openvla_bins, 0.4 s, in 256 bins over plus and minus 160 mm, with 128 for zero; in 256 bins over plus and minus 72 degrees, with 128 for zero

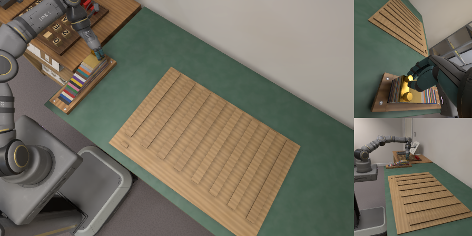R -306 -252 887, -4 34 94, 48 83 -28, 9, tips 5 28 103, 18 49 105, 4 49 105. Base. Camera 1702, 4 -34 -94

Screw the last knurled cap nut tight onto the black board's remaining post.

127 128 128 131 105 66 58 129 123 128 128 134 127 128 134 128 128 128 128
